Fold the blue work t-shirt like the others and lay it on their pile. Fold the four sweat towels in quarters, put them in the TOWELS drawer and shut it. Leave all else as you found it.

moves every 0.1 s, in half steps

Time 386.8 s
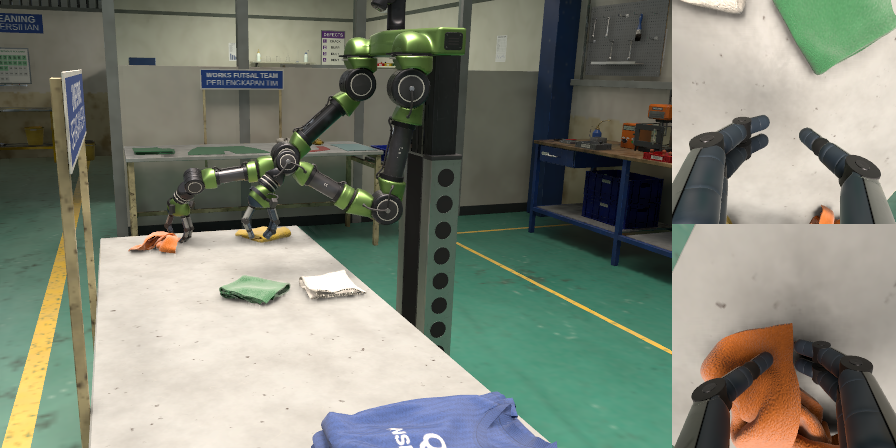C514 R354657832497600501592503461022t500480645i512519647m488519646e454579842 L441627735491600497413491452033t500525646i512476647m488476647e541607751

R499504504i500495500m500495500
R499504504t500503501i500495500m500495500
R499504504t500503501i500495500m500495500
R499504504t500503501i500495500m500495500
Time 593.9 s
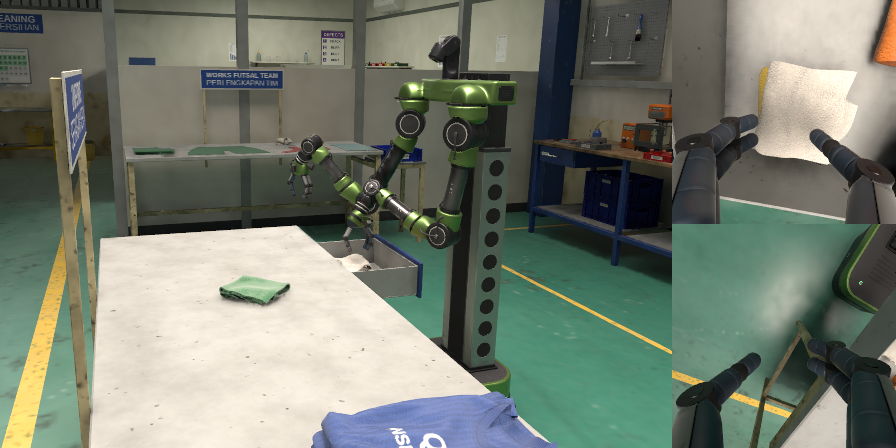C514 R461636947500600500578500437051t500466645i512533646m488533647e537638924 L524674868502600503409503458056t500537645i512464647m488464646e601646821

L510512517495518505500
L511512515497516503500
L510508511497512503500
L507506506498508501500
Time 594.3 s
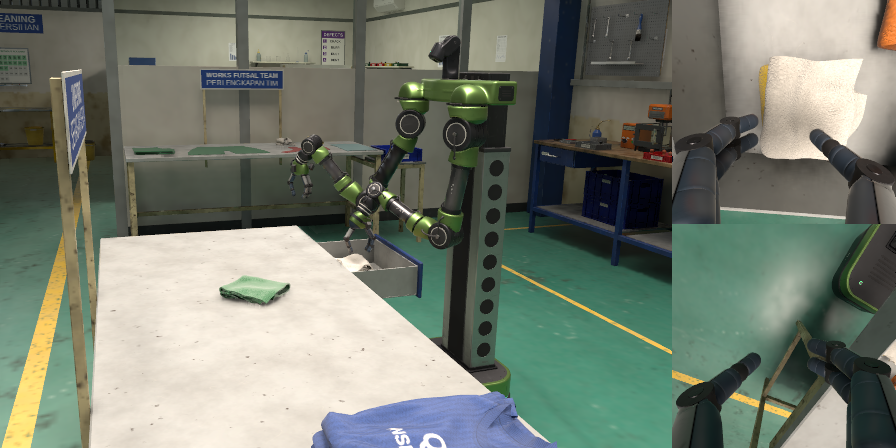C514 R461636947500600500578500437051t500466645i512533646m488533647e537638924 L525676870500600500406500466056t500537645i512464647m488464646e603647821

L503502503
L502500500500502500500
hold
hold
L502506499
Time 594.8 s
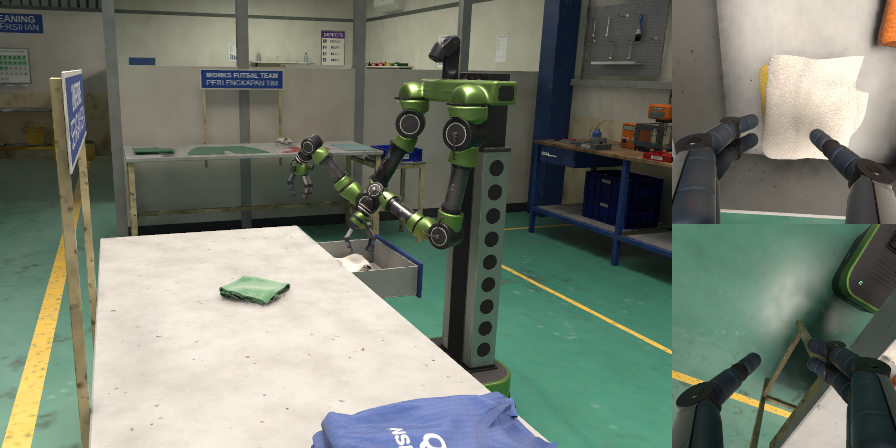C514 R461636947500600500578500437051t500466645i512533646m488533647e537638924 L525676870500600500405500468056t500537645i512464647m488464646e603647821

L502514499
L504524499
L506530499
L506534499
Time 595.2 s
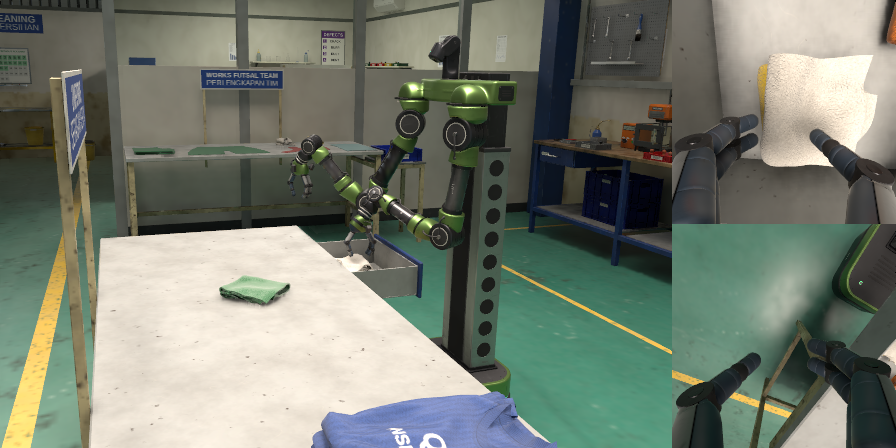C514 R461636947500600500578500437051t500466645i512533646m488533647e537638924 L526680870500600500405500468056t500537645i512464647m488464646e604647820

L504536499
L504534499
L502532499
L502530499
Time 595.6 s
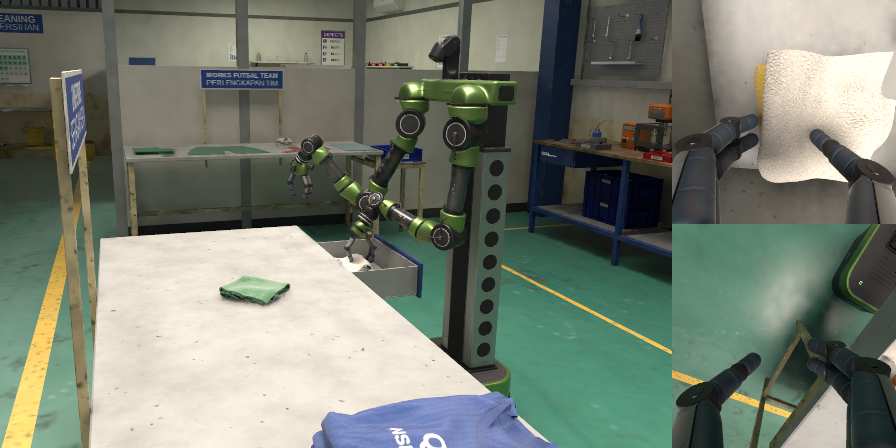C514 R461636947500600500578500437051t500466645i512533646m488533647e537638924 L526686870500600500405500468056t500537645i512464647m488464646e605647819

L502530499
L502524499
L502518499
hold
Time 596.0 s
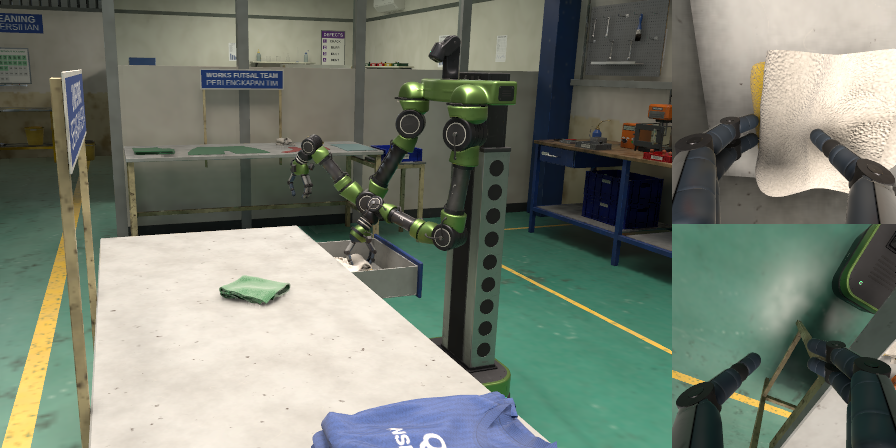C514 R461636947500600500578500437051t500466645i512533646m488533647e537638924 L526690870500600500405500468056t500538645i512464647m488464646e606647818

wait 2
L502502499
Lt500496500i500504500m500504500
L500502498t500495500i500505500m500505500
L497502497
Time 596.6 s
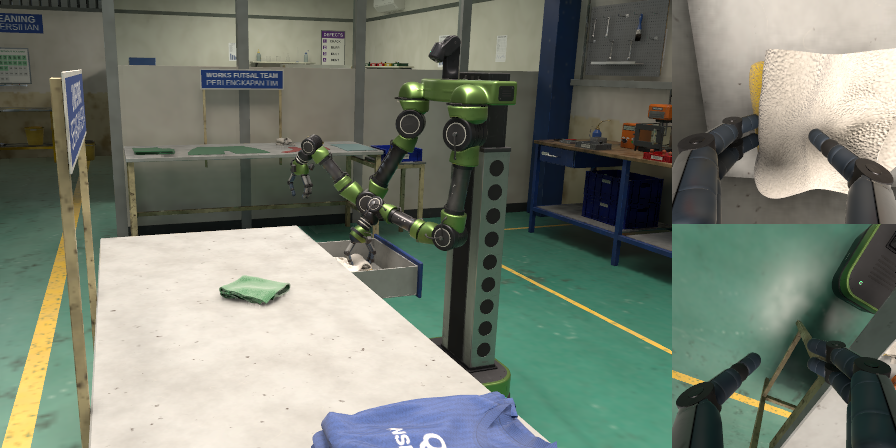C514 R461636947500600500578500437051t500466645i512533646m488533647e537638924 L526690870500600500405500468051t500535645i512467647m488468646e606647818

L495502497t500495500i500505500m500505500
L495502497t500495500i500505500m500505500
L497502497t500495500i500505500m500505500
L497502497t500495500i500505500m500505500
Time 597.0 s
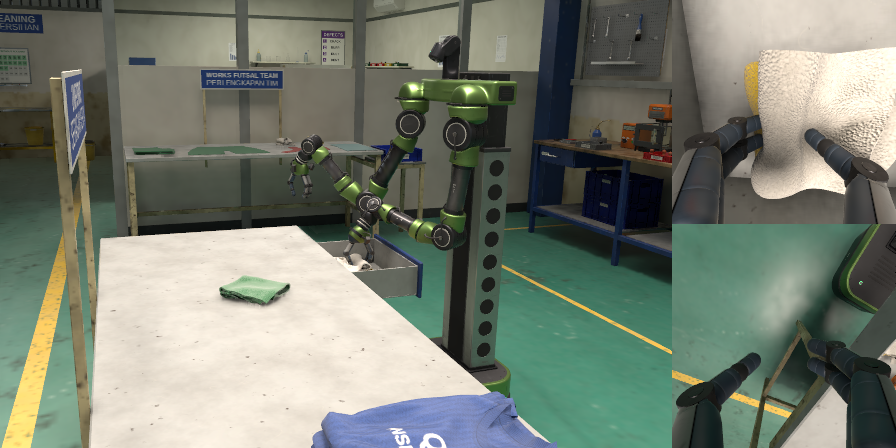C514 R461636947500600500578500437051t500466645i512533646m488533647e537638924 L525691870500600500405500468042t500531645i512472647m488472646e605647819

L495502497i500505500m500505500
L495502497t500496500i500505500m500505500
L495500497t500496500i500505500m500505500
L495500497t500496500i500505500m500505500
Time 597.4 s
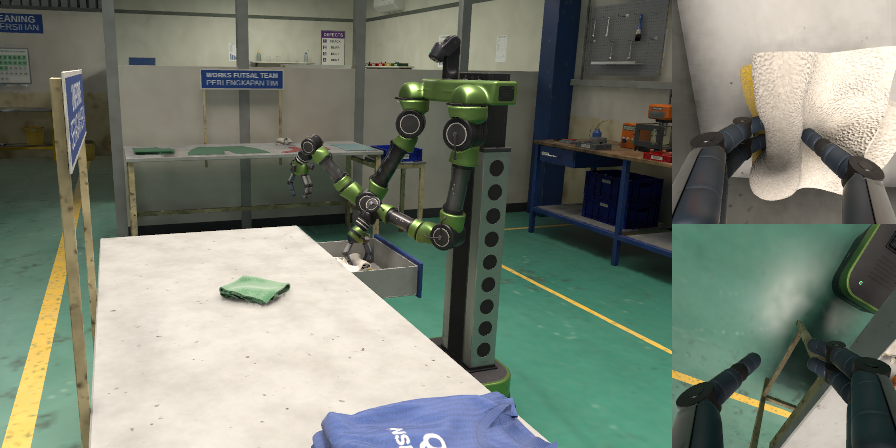C514 R461636947500600500578500437051t500466645i512533646m488533647e537638924 L523690869500600500405500468033t500527645i512477647m488477647e605647819

L495502497t500496500i500505500m500505500
L495502497t500496500i500506500m500505500
L495502497t500496501i500506500m500505500
L495500497t500496501i500506500m500506500
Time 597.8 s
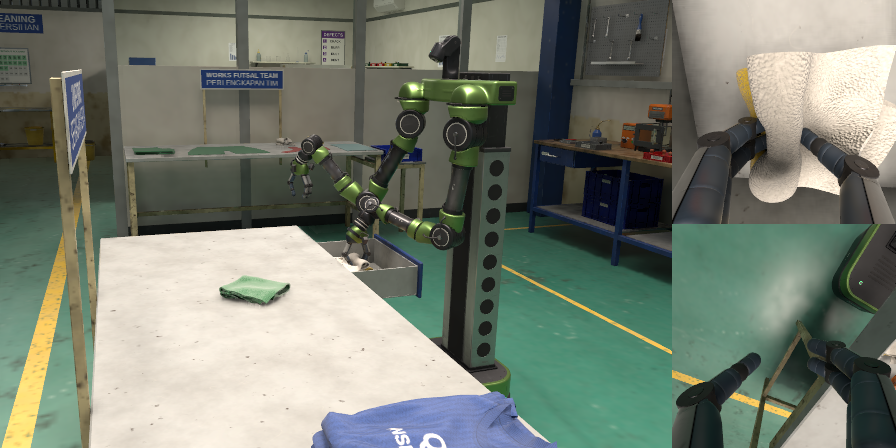C514 R461636947500600500578500437051t500466645i512533646m488533647e537638924 L522691869500600500405500468025t500523645i512481647m488480647e604647819

Lt500496500i500507499m500506499
L499502498t500494500i500507499m500507499
L500502498t500494500i500507499m500507499
Lt500499499i500507499m500507499
Lt500500499i500505499m500502499
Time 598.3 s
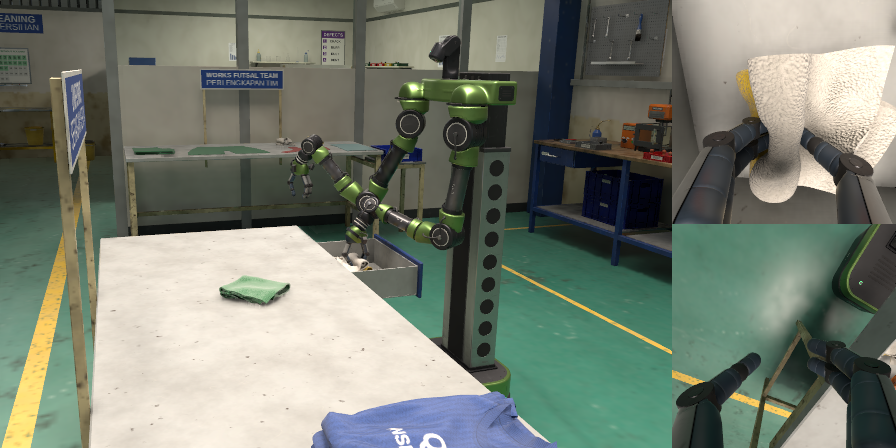C514 R461636947500600500578500437051t500466645i512533646m488533647e537638924 L522690869500600500405500468020t500521646i512485648m488483648e604647819

Lt500488495i500510496m500510496
Lt500477491i500517493m500517493
Lt500470486i500522489m500523490
Lm500521491
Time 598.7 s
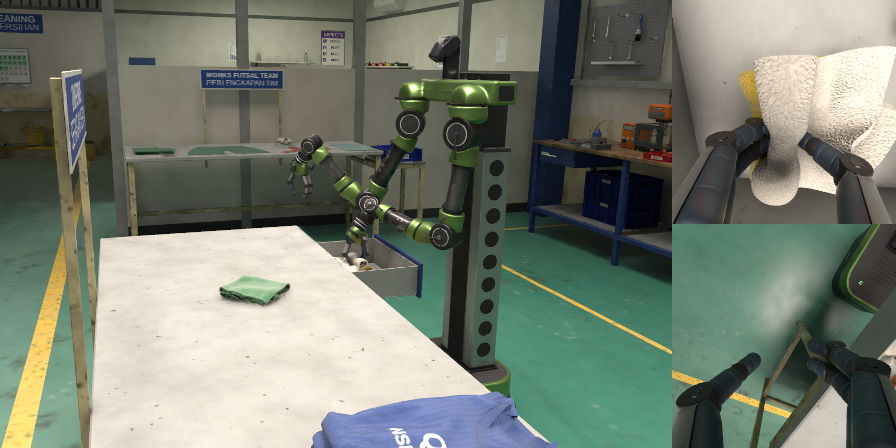C514 R461636947500600500578500437051t500466645i512533646m488533647e537638924 L522690869500600500405500468012t500516644i512489646m488487646e604647819

Lt500475488i500519491
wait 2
L500494498500500502500
L499486498499500504500
L497476497499500506500
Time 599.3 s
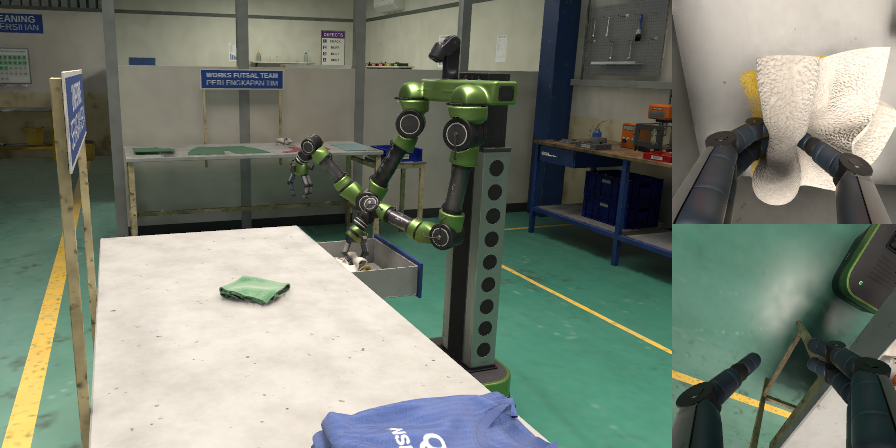C514 R461636947500600500578500437051t500466645i512533646m488533647e537638924 L521689869499600500405499468011t500516644i512489646m488487646e604647819

L495470497499500506500
L493466496498500508500
L491464496498500508500
L491466496m500518492
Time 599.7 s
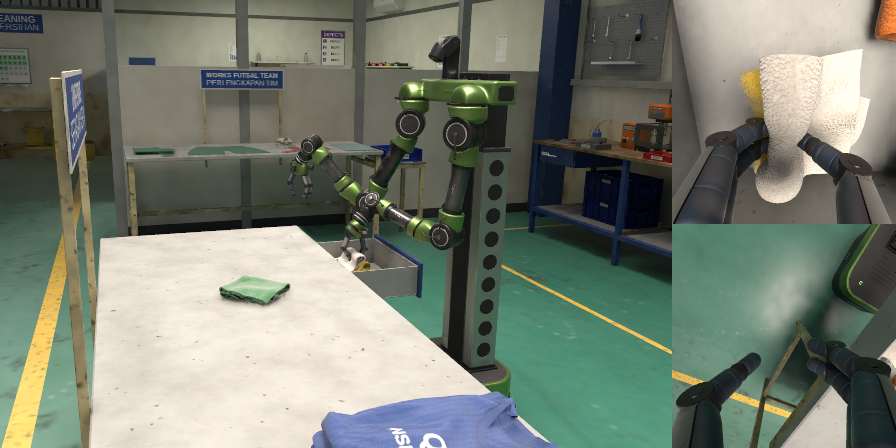C514 R461636947500600500578500437051t500466645i512533646m488533647e537638924 L520684868495600499406495468011t500516644i512489646m488488646e604647820

L489466495499500506500
L487468495
L485468492497500503500
L487472493497500503500
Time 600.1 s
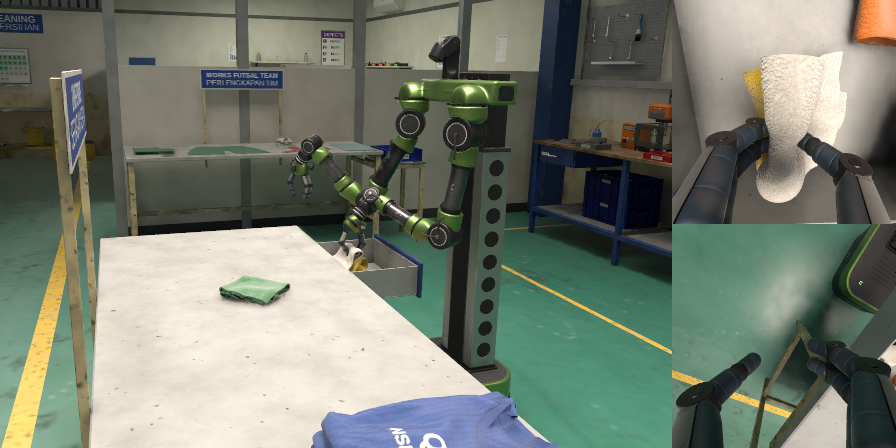C514 R461636947500600500578500437051t500466645i512533646m488533647e537638924 L517678867493600498406493468011t500516644i512489646m488488646e602647821

L489474495
L493484496499500504500
hold
hold
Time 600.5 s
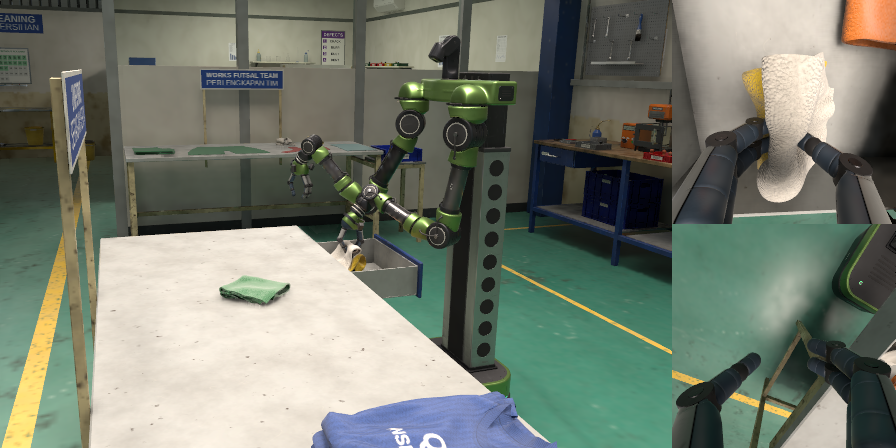C514 R461636947500600500578500437051t500466645i512533646m488533647e537638924 L515676867492600497406491468011t500516644i512489646m488488646e601646822

hold
L502498499500500500500t500476489
Lt500482493i500513495m500512495
Lt500494499i500502499m500502499
Lt500502501i500494501m500495501
Lt500503501i500493501m500494501
Lt500503500i500495500m500496500
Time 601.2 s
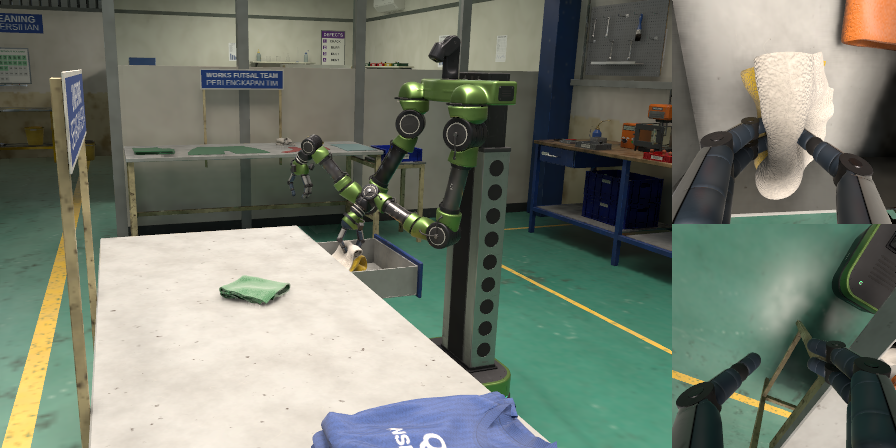C514 R461636947500600500578500437051t500466645i512533646m488533647e537638924 L515676866492600497406491468021t500519646i512482647m488482647e601646822

Lt500501500i500497499
hold
hold
Li500501500
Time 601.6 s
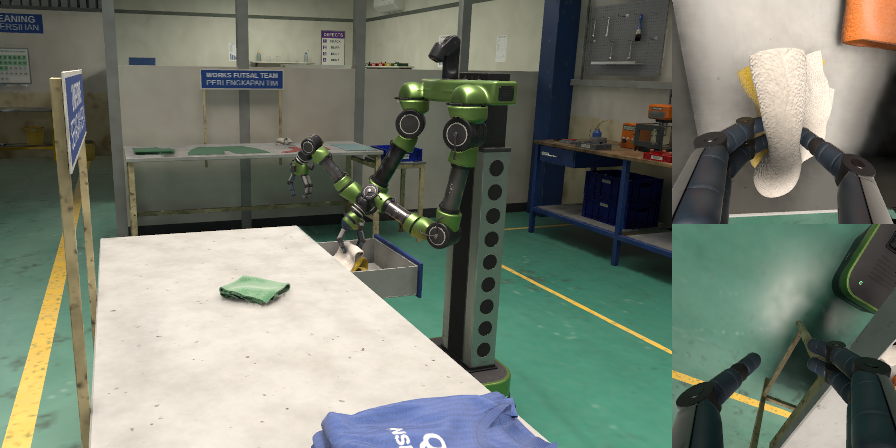C514 R461636947500600500578500437051t500466645i512533646m488533647e537638924 L515676867492600497406491468025t500521646i512479646m488480647e601646822

Lt500497499m500502499
Lt500493498i500504499m500505499
Lt500491497i500506498m500507498
Lt500493498
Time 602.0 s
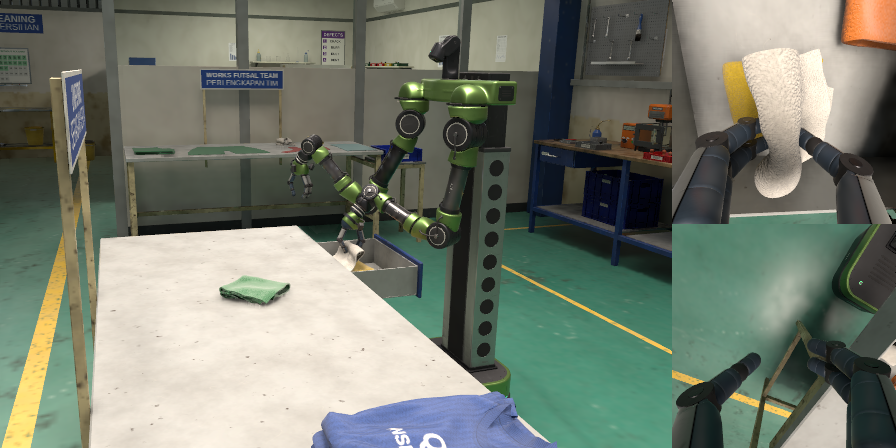C514 R461636947500600500578500437051t500466645i512533646m488533647e537638924 L516676867492600497406491468017t500517645i512482646m488483646e601646822

Lt500497499i500503499m500503499
Lt500499500i500501500m500502500
Lt500500501i500500501m500501500
Lt500501501i500499501
Lm500501500
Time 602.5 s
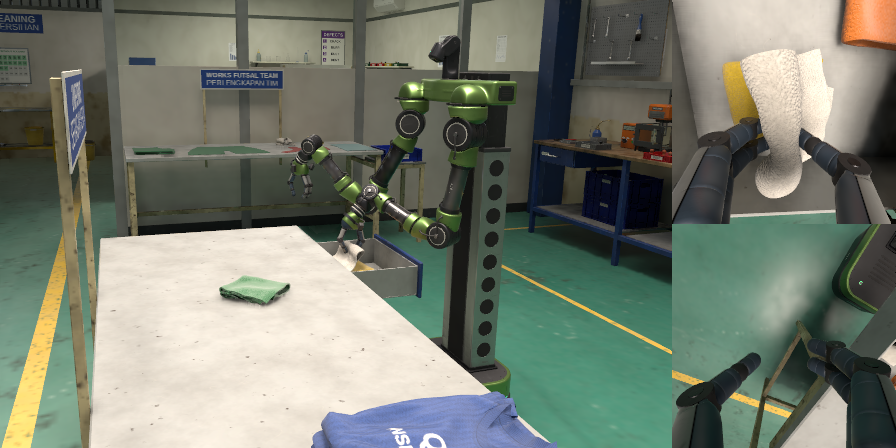C514 R461636947500600500578500437051t500466645i512533646m488533647e537638924 L516676866492600497406491468018t500517645i512483646m488483646e601646822

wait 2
Lt500493497i500505498m500506498
Lt500484493i500512496m500513496
Lt500476488i500519493m500520492
Lt500478489i500517493m500519492
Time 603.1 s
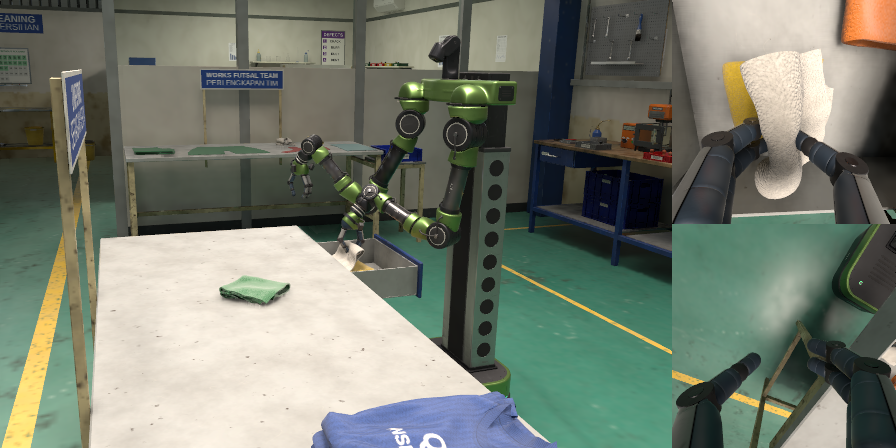C514 R461636947500600500578500437051t500466645i512533646m488533647e537638924 L516676867492600497406491468008t500512643i512488645m488486645e601646822

Li500516493
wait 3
L500494498
L497488497
L493482496500500502500
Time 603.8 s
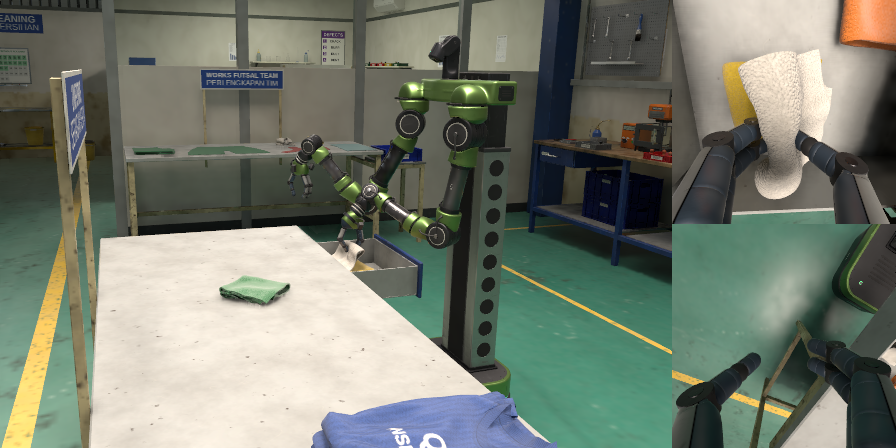C514 R461636947500600500578500437051t500466645i512533646m488533647e537638924 L515675866492600497406491468008t500512643i512488645m488486645e601646822

L491476496
L489470495499500504500
L485466494
L485464492
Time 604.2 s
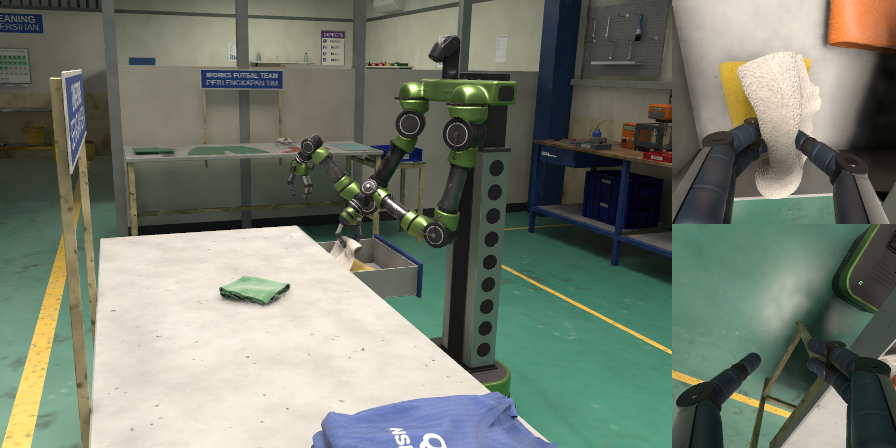C514 R461636947500600500578500437051t500466645i512533646m488533647e537638924 L512670866490599497406490468008t500512643i512488645m488486645e599646823

L485464492499498504500
L485466492
L484464490499500504500
L484464488
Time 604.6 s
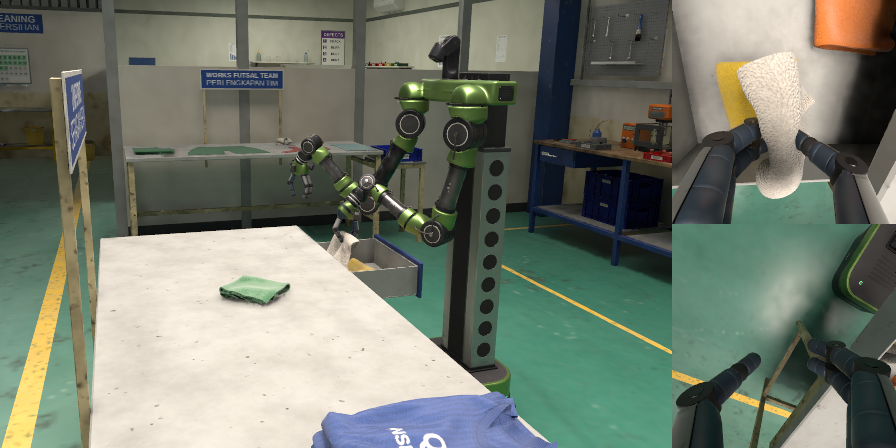C514 R461636947500600500578500437051t500466645i512533646m488533647e537638924 L509664864489599496406488468008t500512643i512488645m488486645e596645824

L487464485500500502500
L490464481
L491466477499500504500
L494472474
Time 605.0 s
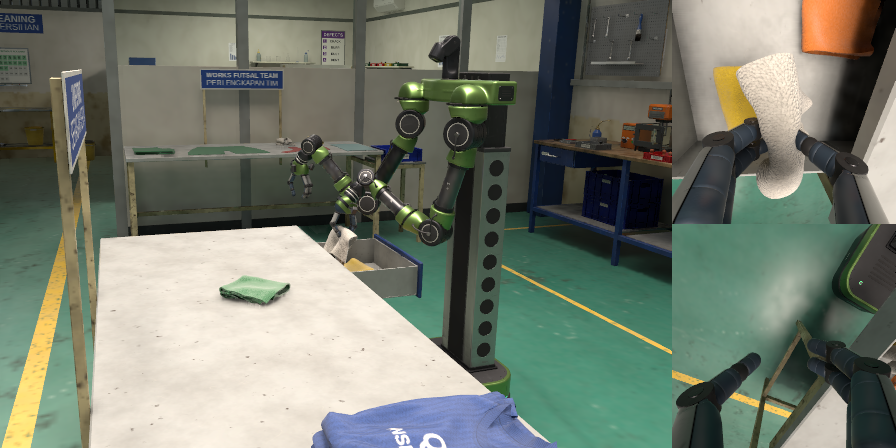C514 R461636947500600500578500437051t500466645i512533646m488533647e537638924 L507658861487599496406487468008t500512643i512488645m488486645e594645825

L497480470
L500488467498498501500
L503492464
L506496458499500504500
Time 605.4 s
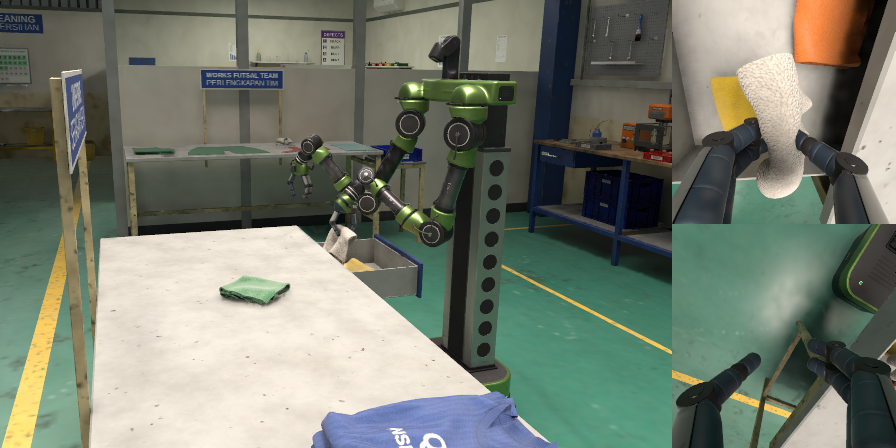C514 R461636947500600500578500437051t500466645i512533646m488533647e537638924 L507656855487599495406486468008t500512643i512488645m488487645e595645824

L509496455499500504500
L512498449
L513496447
L515498446500500502500
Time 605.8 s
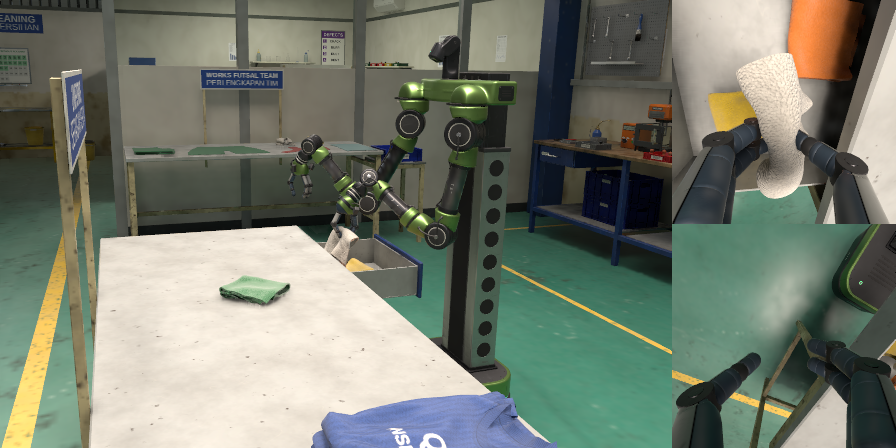C514 R461636947500600500578500437051t500466645i512533646m488533647e537638924 L508656847485599495407484468008t500512643i512488645m488487645e599646820

L513496446499500504500
L513498446
L513498447
L512500449497500503500
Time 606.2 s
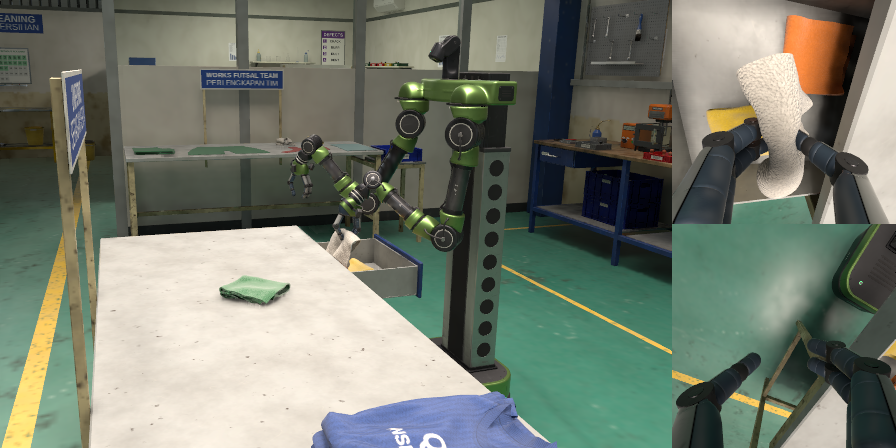C514 R461636947500600500578500437051t500466645i512533646m488533647e537638924 L510656838484599495407483468008t500512643i512488645m488487645e603647816

L511500453
L511502453497500505500
L511504453499498506500
L511504455499500506500
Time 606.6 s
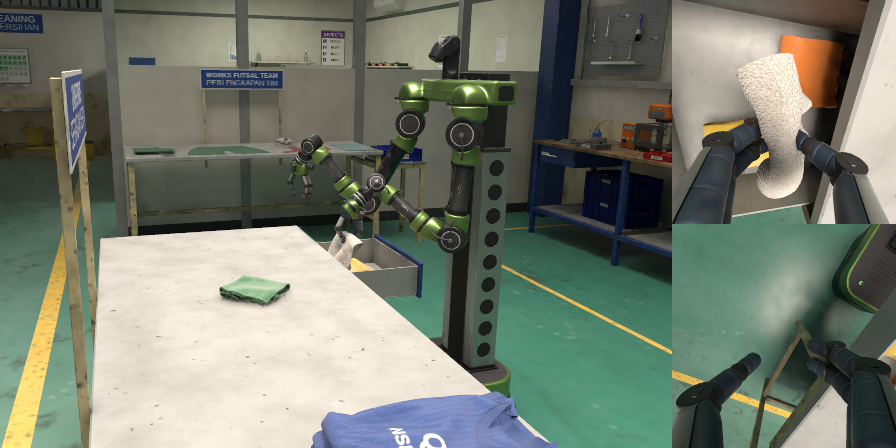C514 R461636947500600500578500437051t500466645i512533646m488533647e537638924 L512657830481598493407480468008t500512643i512488645m488487645e608648813

L511506455499500506500m500518493
L510506457
L510506459499498506500
L509506463
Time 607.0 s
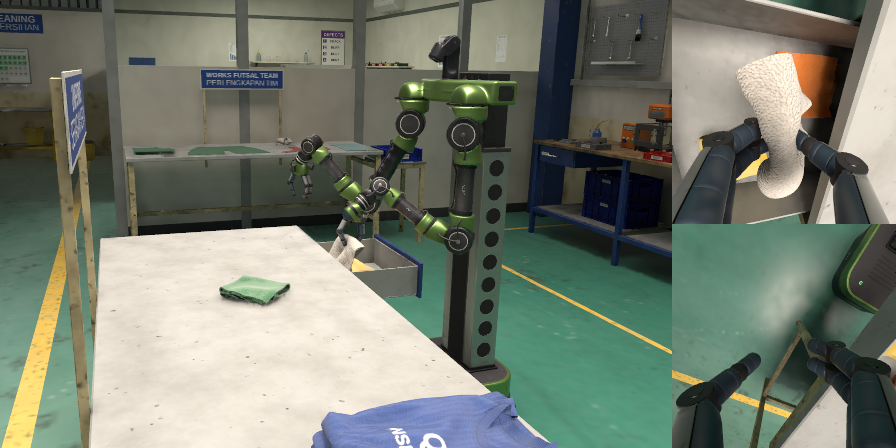C514 R461636947500600500578500437051t500466645i512533646m488533647e537638924 L513658823479597493408477468007t500512643i512488644m488487645e614648811

L508506467497500503500
L508506473497500503500
L507504481
L505502489
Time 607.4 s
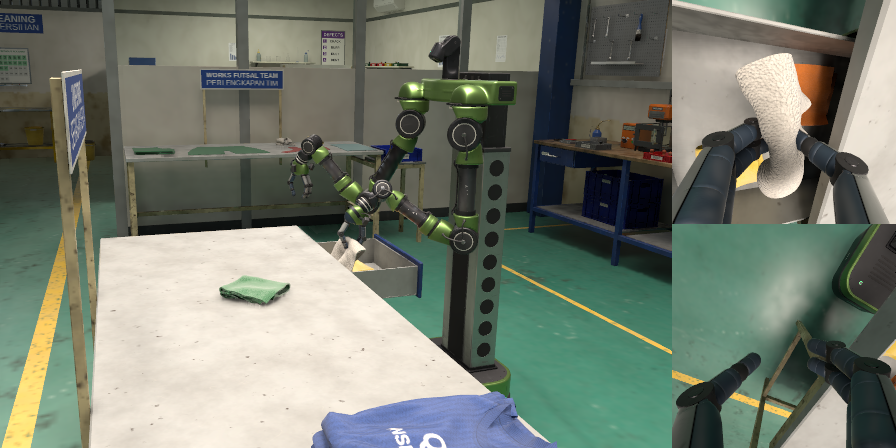C514 R461636947500600500578500437051t500466645i512533646m488533647e537638924 L514659818477597492408476469007t500512643i512488644m488487645e618648810

hold
hold
hold
hold
